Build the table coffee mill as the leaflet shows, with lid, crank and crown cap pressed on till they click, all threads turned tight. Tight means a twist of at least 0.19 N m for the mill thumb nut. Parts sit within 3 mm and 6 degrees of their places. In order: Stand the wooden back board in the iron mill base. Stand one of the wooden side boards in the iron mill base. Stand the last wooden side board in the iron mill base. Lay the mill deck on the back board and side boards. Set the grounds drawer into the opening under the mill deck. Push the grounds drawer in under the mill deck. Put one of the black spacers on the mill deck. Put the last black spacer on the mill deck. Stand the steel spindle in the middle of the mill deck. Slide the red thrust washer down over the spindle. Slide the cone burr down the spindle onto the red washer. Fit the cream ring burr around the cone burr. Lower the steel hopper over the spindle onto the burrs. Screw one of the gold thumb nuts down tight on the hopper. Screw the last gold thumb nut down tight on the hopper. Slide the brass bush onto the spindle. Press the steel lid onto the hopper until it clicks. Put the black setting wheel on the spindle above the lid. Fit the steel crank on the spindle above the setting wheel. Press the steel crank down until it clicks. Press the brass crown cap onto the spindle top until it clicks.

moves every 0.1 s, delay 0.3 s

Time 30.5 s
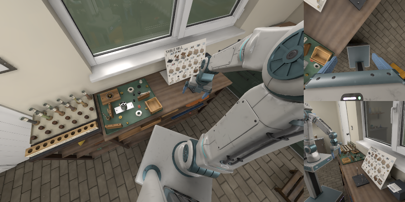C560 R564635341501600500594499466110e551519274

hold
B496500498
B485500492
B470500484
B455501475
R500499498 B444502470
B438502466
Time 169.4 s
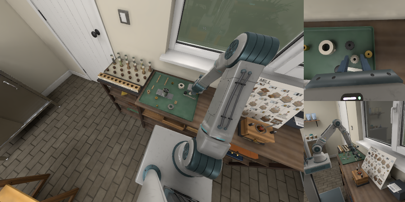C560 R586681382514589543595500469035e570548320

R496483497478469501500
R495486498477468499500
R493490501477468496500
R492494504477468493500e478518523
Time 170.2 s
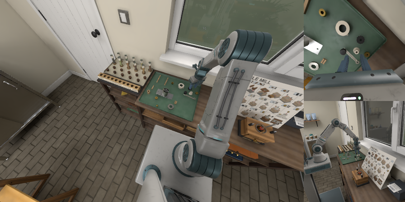C560 R582668381502600497592500539035e563548322

R501510500490480490500
R502509500493483491500
R502508500495488493500
R501506500497492495500
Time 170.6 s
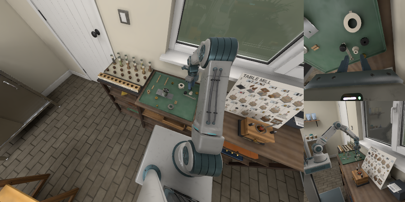C560 R581671383523595477571500571035e553557331

R501504500
hold
R500500500500500500500
hold
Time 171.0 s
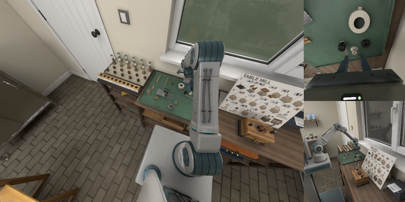C560 R582674383537590475556500583035e548561334

R500500500
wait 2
R504506497500500500504
R507513495
R509519493
R509520494
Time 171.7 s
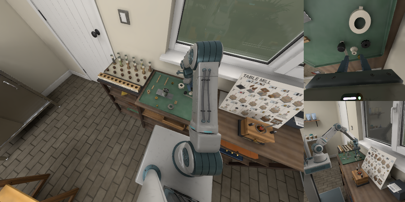C560 R582675383538589475555500583035e548561334

R507517495
R506512496
R503507498
hold
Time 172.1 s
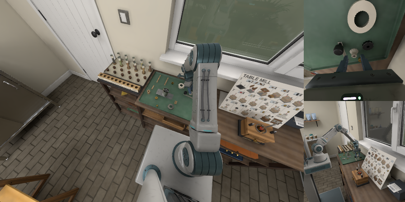C560 R585682381538589475555500583039e549564336

hold
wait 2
R500500500500500500461
hold
hold
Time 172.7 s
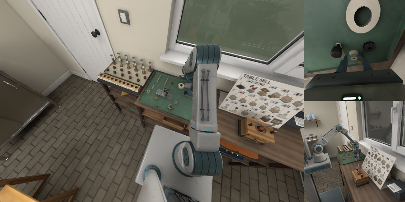C560 R586685380538589475555500583039e550566337

hold
R501495499
R502487498
R506476494
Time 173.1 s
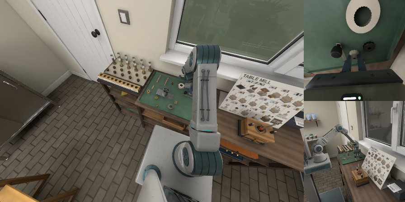C560 R586685380538589475555500583017e550566337

R513467487
R521458480500501500500
R526451475
R529446473499502500500
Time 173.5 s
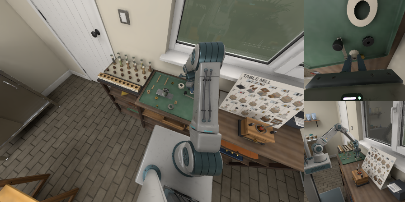C560 R588678378538589475555500583017e550562335

R530444472
R531445471
R531446470500501500500
R535452467500502500500
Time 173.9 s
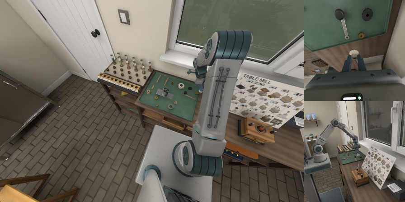C560 R598658369537589475556500583017e554548323

R540461463
R545473458499502500500
R548484455500502500500
R549494454500502500500
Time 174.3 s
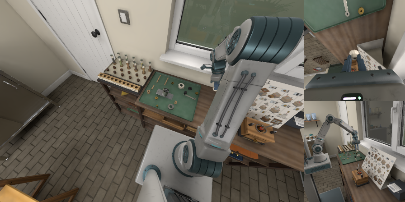C560 R612637356537589474558499581017e559534308

R550498454
R551500454500501499500
R551500453500501499500
R550500453500502500500
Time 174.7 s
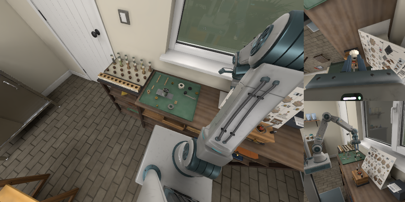C560 R629632340536589473560500580017e564529297

R549499454e519502492
R547499457
R542500462500501499500
R536500467
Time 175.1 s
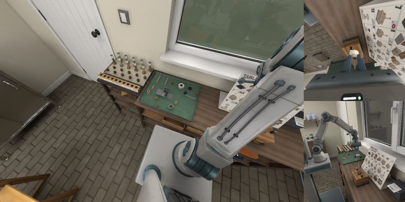C560 R652632319536589472561500579017e572528292

R529499473
R522499480
R516500486
R509500491
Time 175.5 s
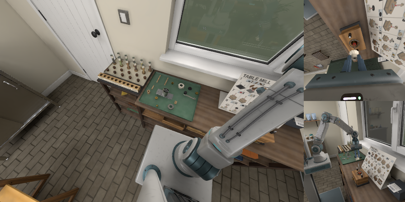C560 R668632304536589472562500578017e580530289

hold
hold
hold
hold
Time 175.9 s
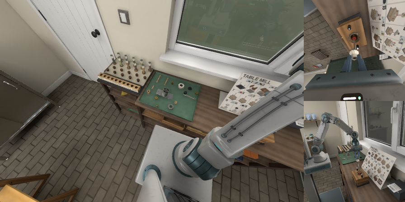C560 R674632298536589472562500578017e584531288

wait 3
R507501497500501500500
R512502494
R514503492500501500500
R510503493
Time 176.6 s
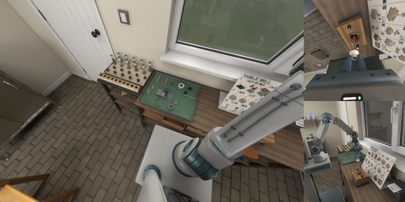C560 R674632298536589471562500578017e584531287

R506505496
R503509499
R501512501
R499513500
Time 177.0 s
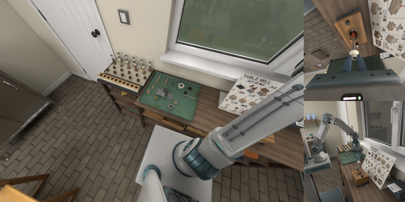C560 R679633296535589471563500577017e587533288

R499512500
R500509500
R500505500
hold
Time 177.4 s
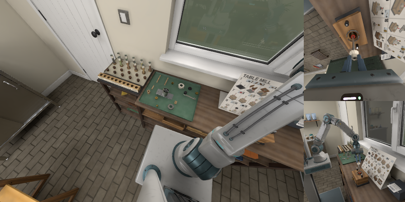C560 R679638296536589471563500577017e589535289

hold
R500500500
hold
R500505500
R500514500
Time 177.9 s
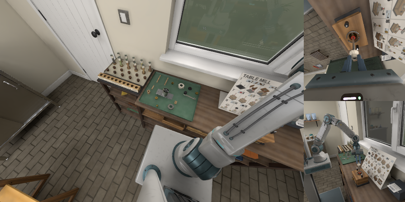C560 R679640296536589471563500577017e590536290

R500525500
R500533500
R500535500
R500530500
R500523500
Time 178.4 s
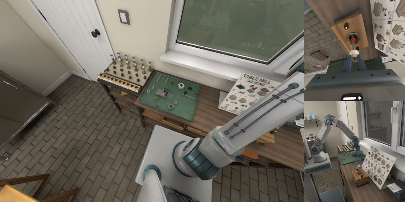C560 R680645296535589471563500577017e592538292

R500516499
R500513499
R500511500
R500509500
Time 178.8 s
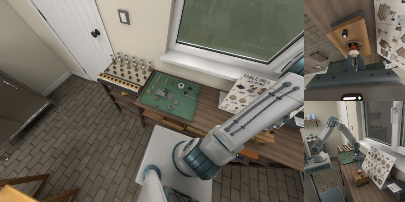C560 R679657296535589471563500578017e597543296

hold
hold
R500501500500501500540
R500501500500501500540
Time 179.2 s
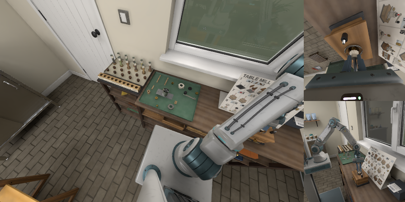C560 R679662296535589471563500578017e598546298

R500500500500500500538
hold
R500500500
hold
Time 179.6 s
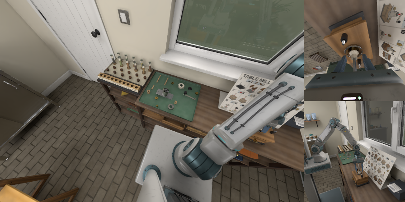C560 R679662295535589471564500577057e598546299

R500499500
R500490500
R500480500
R500467500
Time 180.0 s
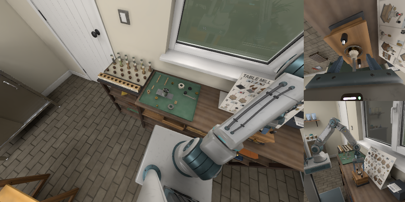C560 R679662296535589471563500577072e599546299

R500460500
R500459500
R499464501
R499472502
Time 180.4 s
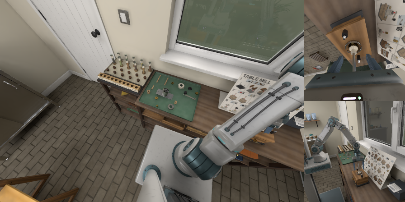C560 R679655296535589471563500577072e596542295

R498480502
R494489506
R488497511500499500500
R479504519500498500500
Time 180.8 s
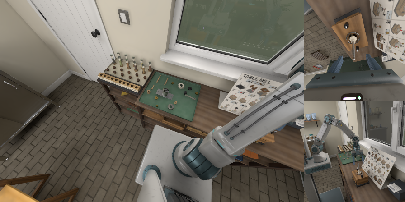C560 R679640296536589471564500577072e591536290

R471509525500497500500
R461513534500496500500e479498516
R454515541500496500500e476499519
R450516545500495500500e475500520
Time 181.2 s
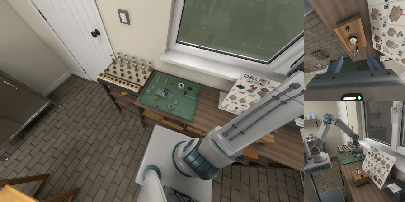C560 R675638300536589471563500578072e587534290

R450516545500494500500e476501519
R450517545500494501500
R449517546500494501500
R450517546500493500500
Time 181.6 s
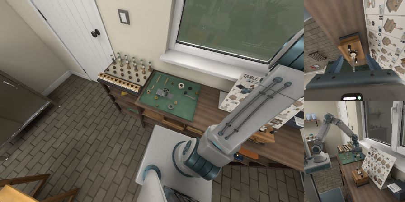C560 R657644316538589474558500582072e578533297

R450517546500493500500
R450517546500493500500
R450517546500493501500
R449517546500492500500
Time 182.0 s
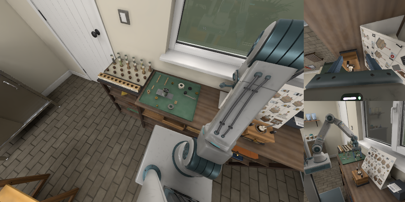C560 R637650334540589477550500587072e568535305

R450517546500492500500
R449517546500493500500
R450517546500493501500
R450517546500493500500e475521523
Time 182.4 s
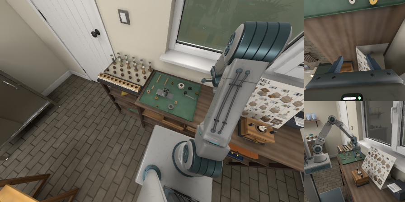C560 R616657353542589481541500591072e560539314

R450517546500493500500e474524523
R450516546500494500500
R451516545500494500500
R455515541501495500500
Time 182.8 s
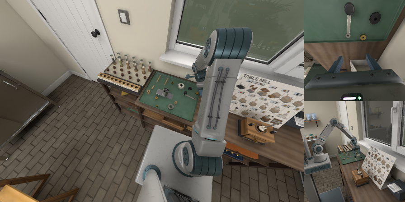C560 R595664371543589485532500595072e551547323

R460514536501496500500
R467510530501497501500
R474509524500497501500
R482506518500498500500
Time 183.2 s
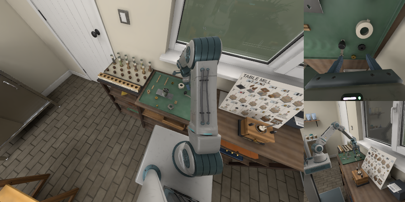C560 R576671389545589489524500597072e541558332

R487505512
R493502506
hold
hold
